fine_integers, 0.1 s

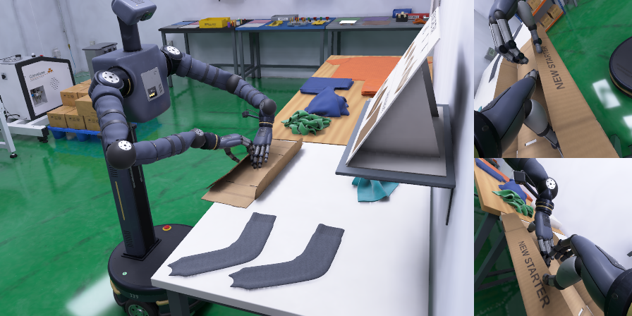R 499 -18 865, 34 35 -87, 62 62 49, 42, tips 15 18 125, 21 75 125, 4 75 125, -13 76 122, -28 78 109. L 531 99 794, 5 4 -100, 3 100 5, 96, tips 16 37 105, 14 -137 97, 1 -149 102, -16 -139 104, -39 -123 85. Base. Camera 1114 -1431 1575, -37 82 -42, 92 38 -8
49864,-1763,86543,10952,26503,6933,4207,1466,1802,12468,2089,7521,12537,433,7496,12509,-1257,7615,12177,-2760,7783,10911,53141,9940,79441,484,30891,689,9600,1560,3672,10520,1397,-13678,9663,68,-14909,10205,-1647,-13893,10363,-3876,-12336,8477,0,0,0

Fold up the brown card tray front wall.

49598,-2159,86445,11011,26326,7127,4865,771,1179,12462,2084,7567,12554,436,7505,12508,-1267,7625,12176,-2753,7769,10911,52547,10299,77732,925,31146,2011,9600,1652,3663,10580,1423,-13667,9721,571,-14077,11072,-961,-12591,11364,-3881,-12337,8474,-3,-4,-2
